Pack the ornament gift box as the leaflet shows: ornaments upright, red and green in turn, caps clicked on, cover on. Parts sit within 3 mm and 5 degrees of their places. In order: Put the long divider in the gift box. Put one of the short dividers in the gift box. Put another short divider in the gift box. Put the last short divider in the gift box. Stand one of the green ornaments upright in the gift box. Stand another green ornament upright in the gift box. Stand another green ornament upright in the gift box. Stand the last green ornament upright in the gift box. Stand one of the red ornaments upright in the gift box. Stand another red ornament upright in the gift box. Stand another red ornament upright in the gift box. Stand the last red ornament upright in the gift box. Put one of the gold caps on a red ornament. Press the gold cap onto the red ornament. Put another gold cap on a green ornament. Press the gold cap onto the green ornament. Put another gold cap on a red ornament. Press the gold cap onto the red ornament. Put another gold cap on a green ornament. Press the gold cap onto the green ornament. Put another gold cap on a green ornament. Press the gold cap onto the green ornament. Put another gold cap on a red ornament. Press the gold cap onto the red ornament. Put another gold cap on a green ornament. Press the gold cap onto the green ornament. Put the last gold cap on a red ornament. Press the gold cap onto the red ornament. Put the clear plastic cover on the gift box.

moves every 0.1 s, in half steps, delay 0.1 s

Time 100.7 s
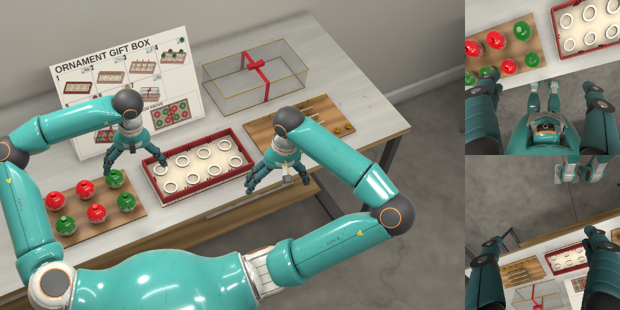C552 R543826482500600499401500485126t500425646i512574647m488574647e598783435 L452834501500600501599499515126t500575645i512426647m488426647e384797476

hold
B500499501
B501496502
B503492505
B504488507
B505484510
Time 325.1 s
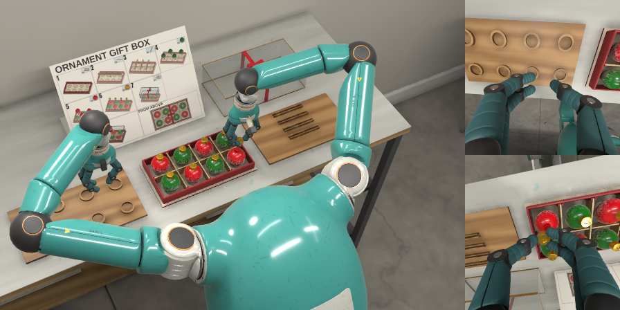C552 R522860546499600499408499461011t500485645i512514646m488513646e596788559 L428854500496600500588504547023t500521645i512481646m488481647e405805431

R491498500500490500500
R497500501
hold
hold
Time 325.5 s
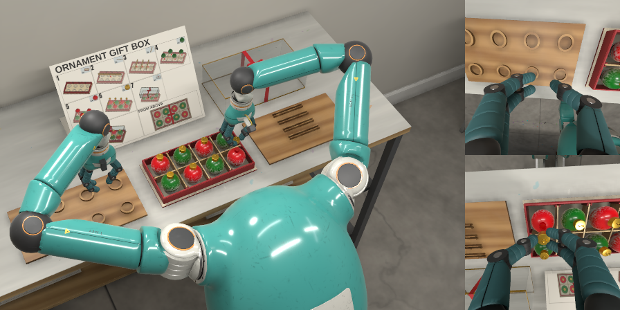C552 R520859546499600499412499452011t500485645i512514646m488513646e594789560 L428854500496600500588504547023t500521645i512481646m488481647e405805431

R504512493
R507522488
R505524491
R502520496
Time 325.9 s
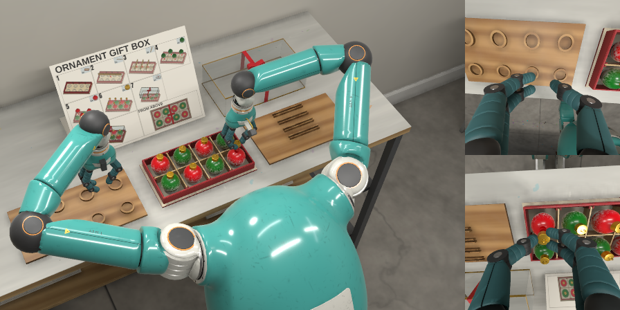C552 R521862544499600499412499452011t500485645i512514646m488513646e594789560 L428854500496600500588504547023t500521645i512481646m488481647e405805431

R500516500
R500512500
R500512500
R500512500
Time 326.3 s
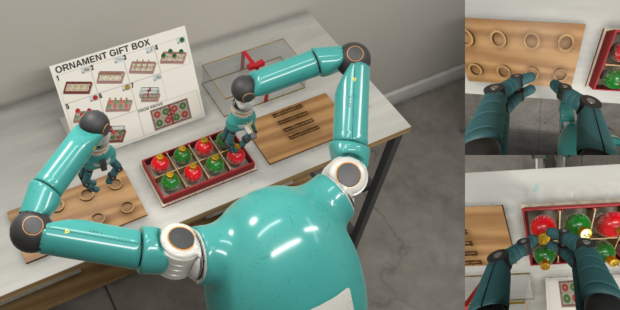C552 R521866544499600499412499453011t500485645i512514646m488513646e593791561 L428854500496600500588504547023t500521645i512481646m488481647e405805431

R500508500
hold
hold
R500502500
R499504497t500507497i500495498m500495498
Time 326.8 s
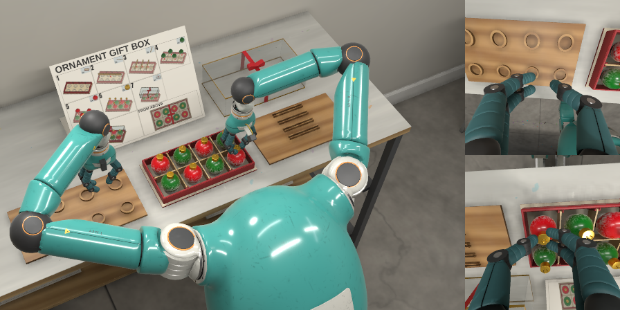C552 R521867544499600499412499453011t500485645i512514646m488513646e593792561 L428854500496600500588504547023t500521645i512481646m488481647e405805431

Rt500502499i500498499m500498499
Rt500499500i500501500m500501500
Rt500498500i500502500m500502500
Rt500497500i500504500m500503500
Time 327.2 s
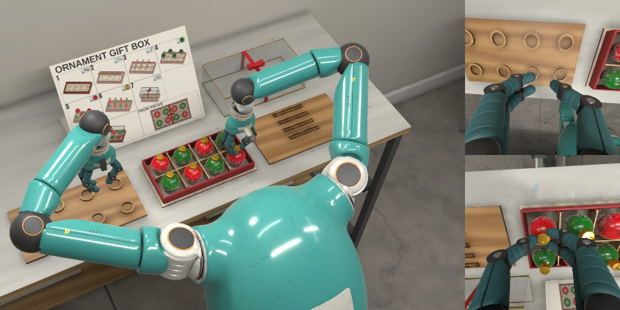C552 R521867544499600499412499452014t500483645i512515646m488514646e593792561 L428854500496600500588504547023t500521645i512481646m488481647e405805431

Rt500497500i500504500m500504500
hold
Rt500498500m500503500
R502498501i500501500
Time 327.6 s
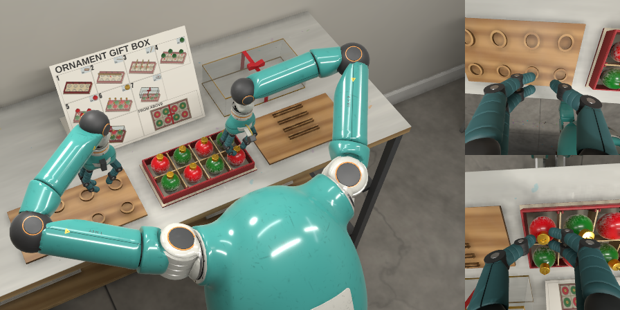C552 R521867544499600499412499452020t500480646i512518646m488517646e593792561 L428854500496600500588504547023t500521645i512481646m488481647e405805431

R505492503499500502500i500501500
R510484503
R513482505
R512484507m500501500
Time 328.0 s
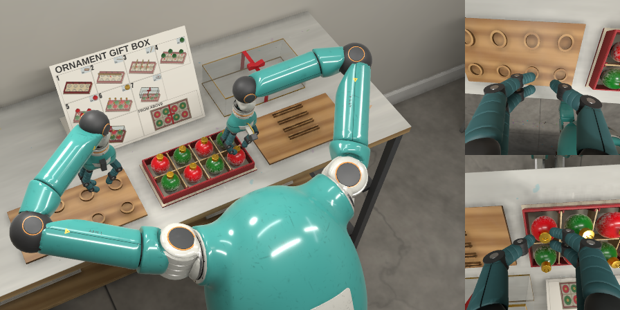C552 R523865544498600499412498453023t500479646i512519646m488519646e596791561 L428854500496600500588504547023t500521645i512481646m488481647e405805431

R512494507e516494495
R512504507
R507514504
R501520503
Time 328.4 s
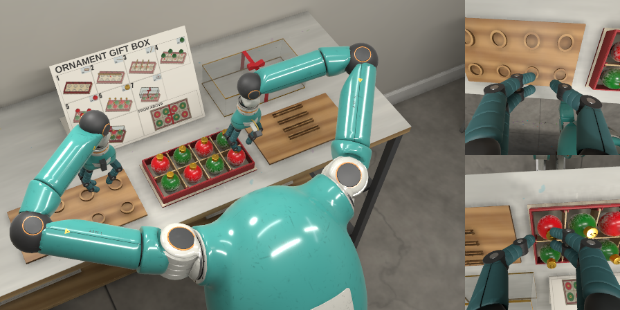C552 R525864546498600499412498453023t500479646i512519646m488520646e599791560 L428854500496600500588504547023t500521645i512481646m488481647e405805431

R500516500500500500500i500501501
R502512501m500501502
R504502502i500503502m500502502
R502492501
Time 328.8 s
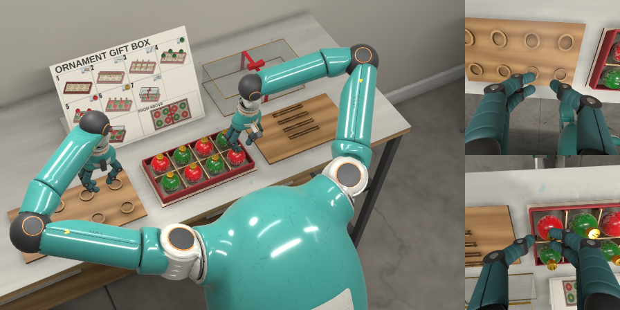C552 R525865546497600498412497453022t500479646i512518645m488518646e599791560 L428854500496600500588504547023t500521645i512481646m488481647e405805431

R489494494i500503502m500502502
R477500488i500501500m500501500
R481514490i500499500m500500499
R491522495t500504500i500494499m500494499
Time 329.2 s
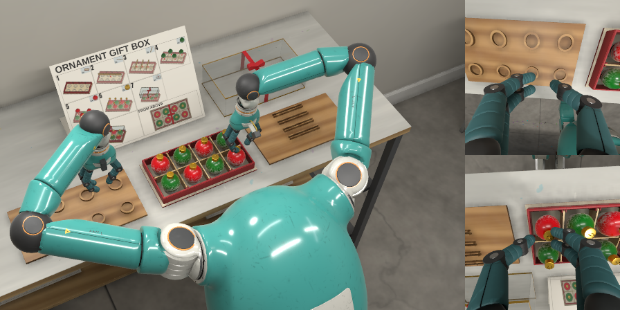C552 R522865544498600499412498452024t500479646i512521647m488521647e595791561 L428854500496600500588504547023t500521645i512481646m488481647e405805431

R498520499t500505500
R498510499t500505500i500494500
Rt500505500i500495500m500495500
R500500500t500501500i500495500m500495500
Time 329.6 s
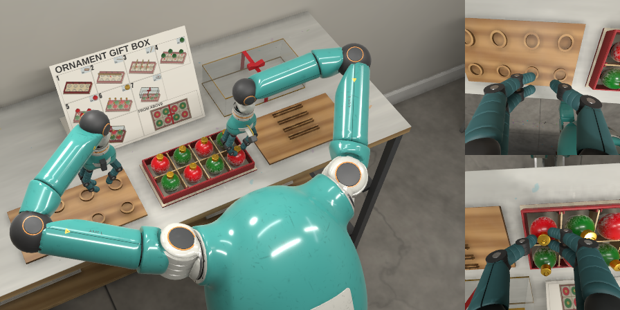C552 R522868544498600499412498453015t500484646i512515647m488516647e594792562 L428854500496600500588504547023t500521645i512481646m488481647e405805431

Ri500499500m500499500
R500496500t500505498i500497499m500497499
R500492500t500510496i500495497m500496497e500490496
R500488500t500511495i500493497m500493497
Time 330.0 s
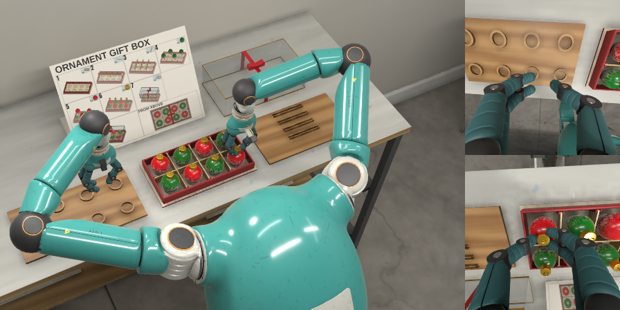C552 R522868544498600498412498453014t500483646i512514647m488514647e594792562 L428854500496600500588504547023t500521645i512481646m488481647e405805431

R500490500t500510496
Ri500493498m500492498
hold
Rm500492497
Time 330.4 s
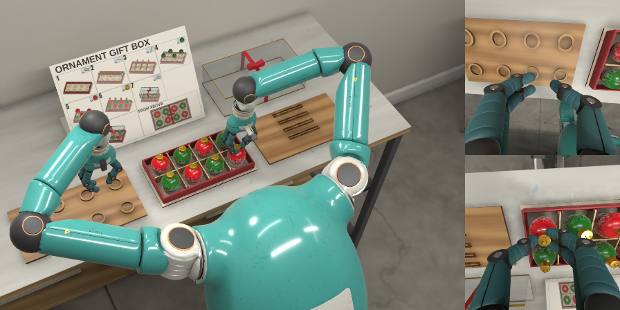C552 R522866544498600499412498453011t500486645i512513646m488515646e594791561 L428854500496600500588504547023t500521645i512481646m488481647e405805431

hold
R500502500
R500508500
R500514500
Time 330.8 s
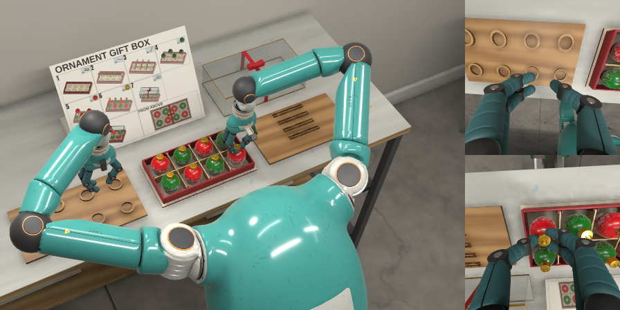C552 R522866544498600499412498453011t500486645i512513647m488514646e594791561 L428854500496600500588504547023t500521645i512481646m488481647e405805431

R500512500
R500506500t500507498i500495498m500494498
R500502500t500502499i500498499m500498499
Rt500499500i500501500m500501500
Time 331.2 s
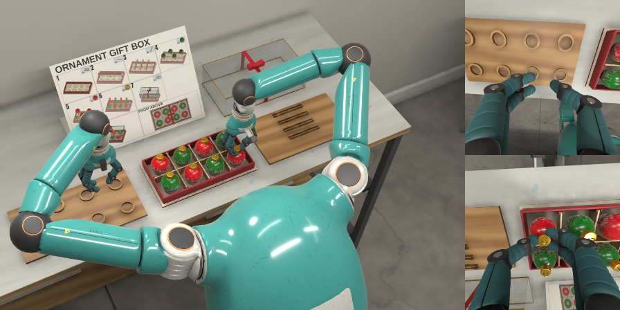C552 R522868544498600499412498453011t500485645i512513647m488514646e594792561 L428854500496600500588504547023t500521645i512481646m488481647e405805431

Rt500498500i500502500m500502500
Rt500497500i500504500m500503500
Rt500496500i500504500m500504500
Rt500495500i500506500m500505500
Rt500497500i500504500m500503500
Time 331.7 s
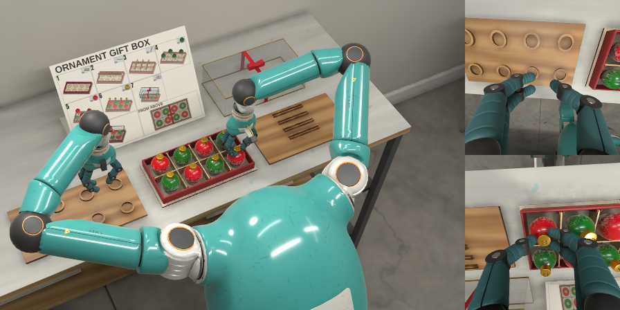C552 R522868544498600499412498453019t500481645i512517647m488518646e594792561 L428854500496600500588504547023t500521645i512481646m488481647e405805431

Rt500498500
hold
R500498500
R500482500
R501466503500502500500t500498500i500502500m500502500
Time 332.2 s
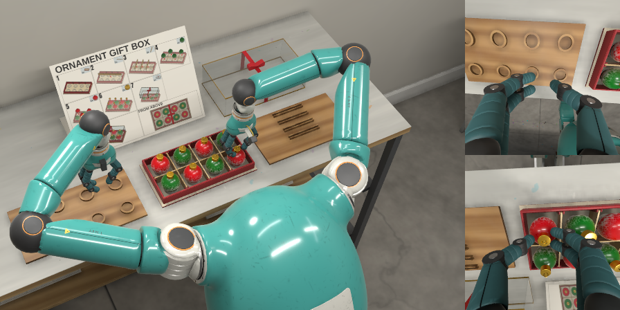C552 R522868544498600498412498453025t500479645i512520647m488520647e594791561 L428854500496600500588504547023t500521645i512481646m488481647e405805431

R503462520500514500500
R507466538500526500500m500502500
R509472555500532500500
R513480564500536500500e523496494
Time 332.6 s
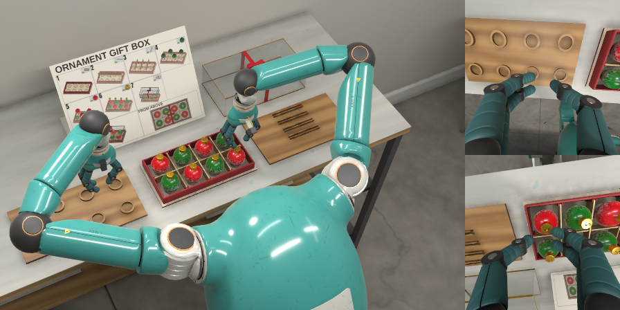C552 R522861548498600499408498462028t500477645i512522647m488522647e597790560 L428854500496600500588504547023t500521645i512481646m488481647e405805431

R513488568500538500500e521498495
R513490568502538501500e517502498
R512492570502536501500e512504499
R512492570502536501500
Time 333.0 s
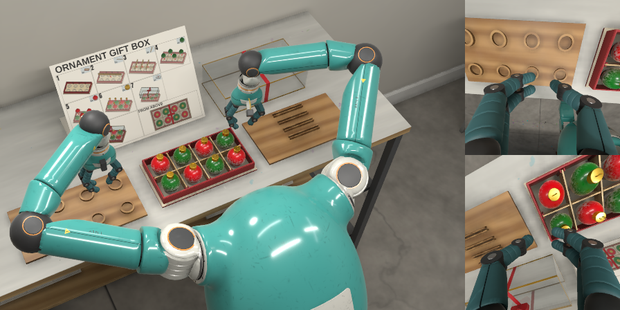C552 R525857564497600500400497492028t500477645i512522647m488522647e602790559 L428853500496600500588504547023t500521645i512481646m488481647e405805431

R513494568500538500500
R513494568500538500500
R513494568502536501500
R513494568502536501500
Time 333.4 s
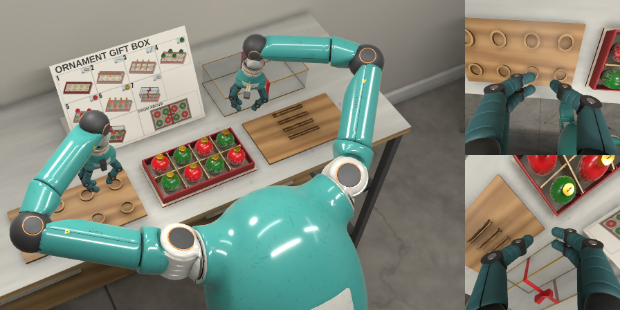C552 R528856579497600500402497520028t500477645i512522647m488522647e602792560 L428854500496600500588504547023t500521645i512481646m488481647e405805431

R513494568502538501500
R512496570502538501500e487500502
R512496570500536500500
R511494567500536500500
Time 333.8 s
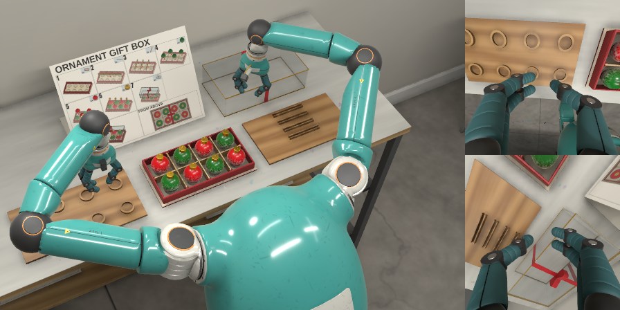C552 R531855593497600502410496543028t500477645i512522647m488522647e601792561 L428854500496600500588504547023t500521645i512481646m488481647e405805431

R512494567502538501500
R513496568502536501500
R513496568502536501500
R513496568502538501500
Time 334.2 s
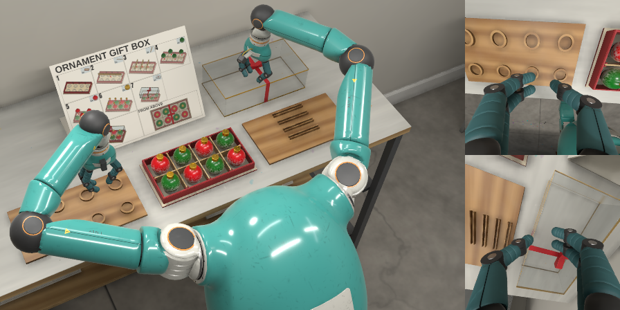C552 R534854610497600503427496569028t500477645i512522647m488522647e594795563 L428854500496600500588504547023t500521645i512481646m488481647e405805431

R512494567502536501500
R511494565500534500500e450510505
R509496550500526500500
R505496532503518499500
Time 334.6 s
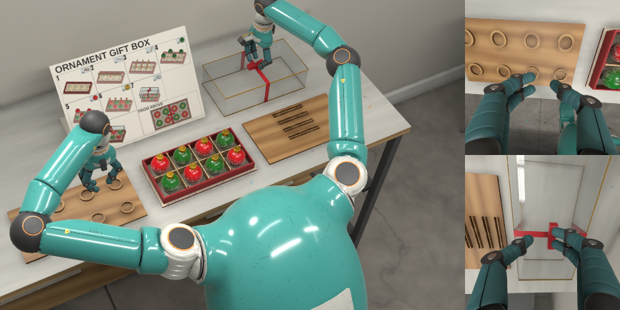C552 R536852624498600503448496585028t500477645i512522647m488522647e584798564 L428854500496600500588504547023t500521645i512481646m488481647e405805431

R503500515
R502500505
R499500502500500500500
hold
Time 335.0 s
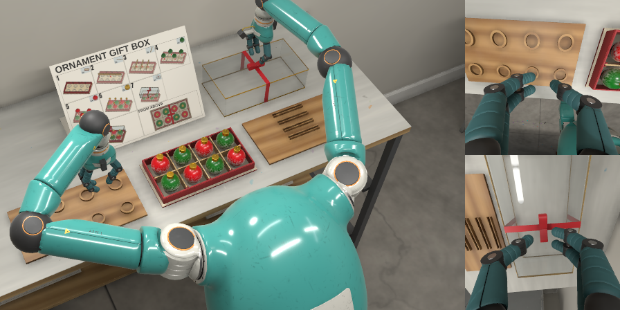C552 R537852627498600504453495588028t500477645i512522647m488522647e583798564 L428854500496600500588504547023t500521645i512481646m488481647e405805431

hold
R497514501
R496530503502500501500
R496538503
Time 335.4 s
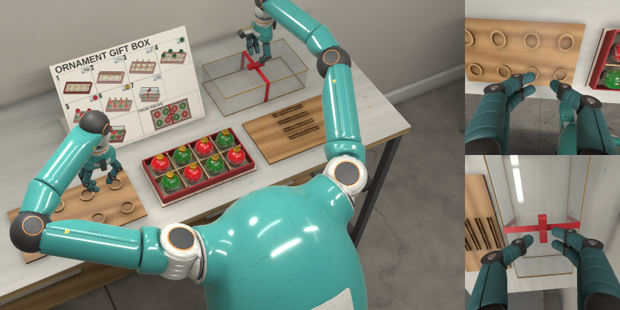C552 R536853627498600504453495588028t500477645i512522647m488522647e582799565 L428854500496600500588504547023t500521645i512481646m488481647e405805431

R499534502t500504500i500496500m500496500
R498528499t500505500i500495500m500495500
R500518500i500495500m500495500
R500508500t500505500i500495500m500495500
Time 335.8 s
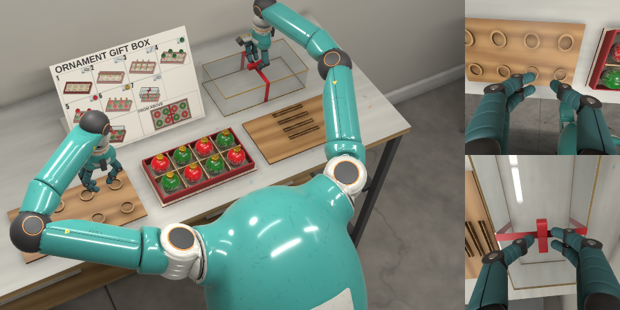C552 R536861627498600505453495588022t500480645i512519647m488519647e584802566 L428854500496600500588504547023t500521645i512481646m488481647e405805431

Rt500505500i500495500m500495500
Ri500495500m500495500
Rt500505500i500495500m500495500
Rt500503499i500497499m500497499
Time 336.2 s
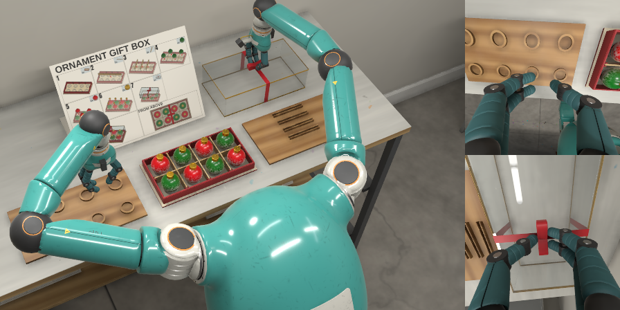C552 R536861627498600505453495588013t500485646i512515647m488515647e584802566 L428854500496600500588504547023t500521645i512481646m488481647e405805431

Rt500510495i500492496m500492496
Rt500517492i500486494m500487494
Rt500518491i500485493m500485493
Rm500486494
hold
R500498500i500486494
R501484498
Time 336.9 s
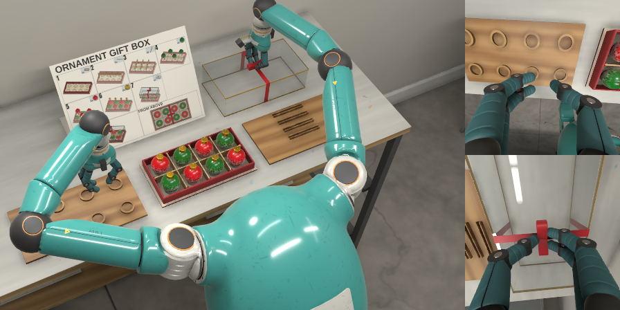C552 R536862627498600505453495588010t500486645i512514646m488514646e584802566 L428854500496600500588504547023t500521645i512481646m488481647e405805431

R501468494
R505446473
R509432450e542448482
R513428434
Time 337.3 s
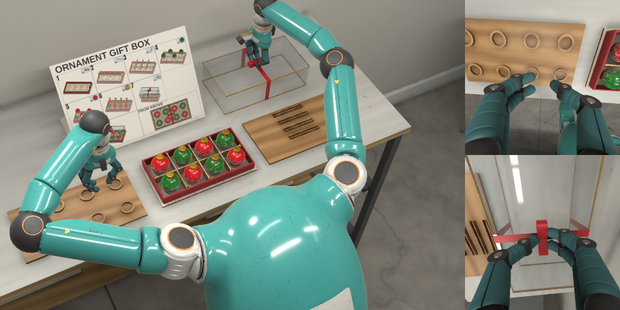C552 R537854623498600505453495588010t500486645i512514646m488514646e589796563 L428854500496600500588504547023t500521645i512481646m488481647e405805431

R513432425
R513436421
R514440423
R512454440
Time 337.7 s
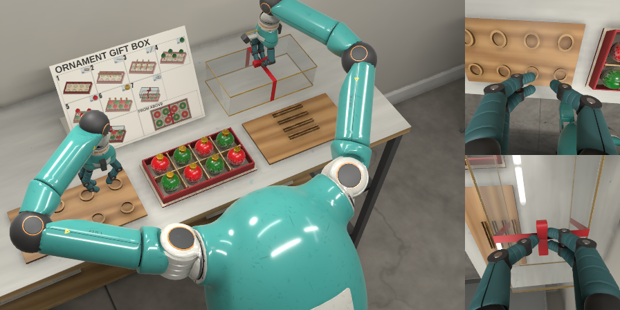C552 R539840607498600506453494588010t500486645i512514646m488514646e601787558 L428854500496600500588503547023t500521645i512481646m488481647e405805431

R507470461
R503486481
R498494495
hold
